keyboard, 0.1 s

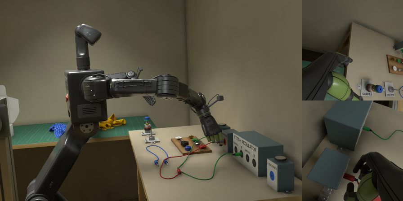R 303 426 1466, 35 89 28, 11 26 -96, 15, tips 18 26 107, 17 67 107, 6 44 68, -10 41 60, -22 40 54. L -44 278 2051, 3 51 -86, -83 -47 -30, 96, tips 15 12 123, 21 -106 124, 4 -106 125, -13 -107 122, -28 -104 102. Base. Camera 471, -1 14 99, 100 5 0

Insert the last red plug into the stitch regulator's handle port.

R> a10 r14 s5 q2 x1 ring 0 1 1 little -1 1 0
